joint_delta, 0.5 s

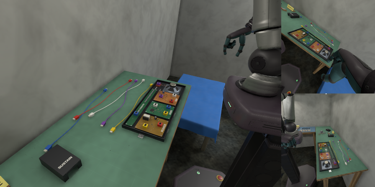R joints 52 23 -60 113 -129 -86 52, 99 -312 298, 2 15 -99, 100 -4 1, 30, tips 15 13 125, 15 73 126, 6 43 74, -10 40 66, -21 39 60. Torso joints 802. Base. Camera 362 635 557, 19 -82 -53, -97 -25 4

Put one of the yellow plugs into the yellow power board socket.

R283425536680569660643487t500512500i500495500m500501500r500500501l500501499
